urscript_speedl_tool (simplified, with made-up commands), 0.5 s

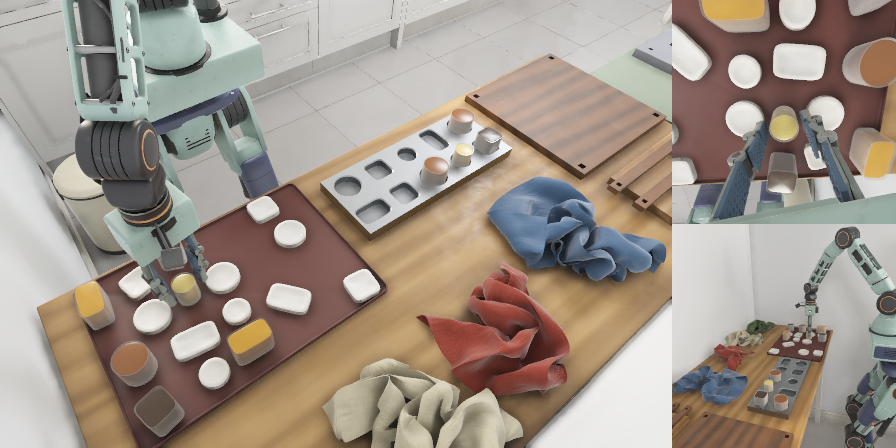R -232 616 366, 0 100 0, -67 0 -74, 49. Base. Camera 669, 2 78 62, 100 -2 0

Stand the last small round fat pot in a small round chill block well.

speedl(in_tool([0.000, 0.000, 0.000, 0.00, 0.00, 0.00]), a=5)
rq_move(239)
set_base([0.000, 0.000, 0.000])
